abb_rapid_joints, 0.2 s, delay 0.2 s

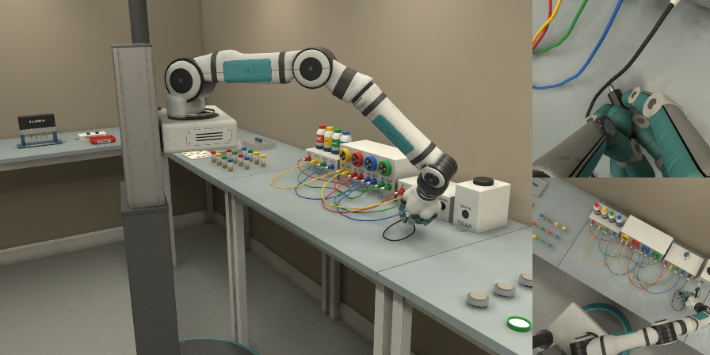R joints 34 79 55 39 70 44, 647 -213 36, 11 64 -76, -13 -75 -64, 16, tips 0 29 95, 13 -3 149, -1 -6 133, 7 -11 114, -13 -4 149. Torso joints 767. Base. Camera -125 -1477 578, 25 93 -27, 96 -27 -3
MoveAbsJ [33.7,78.9,55.3,38.9,69.8,44.0], vmax, fine, tool0;
g_MoveTo 16.2;
Set_thumb [0.0,29.1,94.8];
Set_index [13.5,-3.4,149.4];
Set_middle [-1.5,-6.3,133.3];
Set_ring [6.7,-10.8,113.5];
Set_little [-13.1,-4.4,149.4];
Set_torso [767.0];
Set_base [0.0,0.0,0.0];

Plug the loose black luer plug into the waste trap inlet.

MoveAbsJ [33.1,79.1,55.1,38.1,71.0,43.2], vmax, fine, tool0;
g_MoveTo 18.5;
Set_thumb [0.0,27.6,99.2];
Set_index [9.6,-3.0,147.8];
Set_middle [-2.2,-7.0,132.4];
Set_ring [9.7,-13.1,106.6];
Set_little [-9.1,-4.1,147.8];
Set_base [0.2,0.0,0.0];
